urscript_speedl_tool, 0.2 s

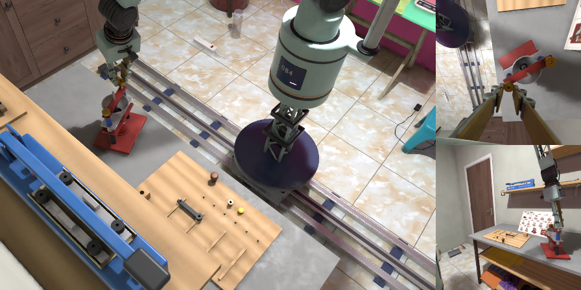R -292 1021 1044, -15 97 18, -80 -1 -60, 27. Camera 1262, 6 80 59, 100 -7 0

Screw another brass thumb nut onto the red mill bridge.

speedl(in_tool([0.006, 0.001, 0.017, -0.03, -0.09, 0.00]), a=5)
rq_move(230)
